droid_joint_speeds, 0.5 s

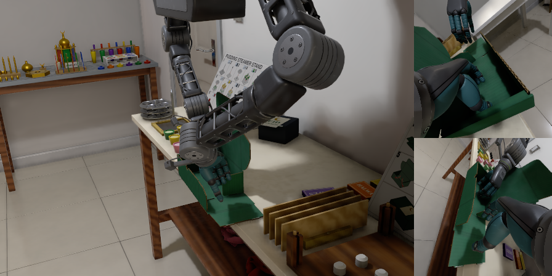R joints -10 57 -107 108 -82 -56 76, -49 -179 872, 33 -10 -94, 42 91 5, 70, tips 15 4 125, 21 89 125, 4 89 125, -13 90 121. L joints 8 40 -102 104 -10 -26 14, 4 37 817, 0 0 -100, 4 100 0, 56, tips 14 -11 124, 21 -80 125, 4 -83 125, -13 -85 122. Torso joints 592. Base. Camera -488 -1181 1427, 35 87 -35, 92 -40 -5

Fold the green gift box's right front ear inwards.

[-0.37, -0.39, -0.08, -0.70, -0.27, -0.68, 0.11, 0.27, 0.000, 0.000, 0.000, 0.000, 0.000, 0.000, 0.000, 0.000, 0.000, 0.000, 0.000, 0.000, 0.00, 0.00, 0.00, -0.01, 0.00, 0.00, 0.00, 0.38, 0.000, 0.000, 0.000, 0.000, 0.000, 0.000, 0.000, 0.000, 0.000, 0.000, 0.000, 0.000, 0.002, 0.000, 0.000, 0.000]
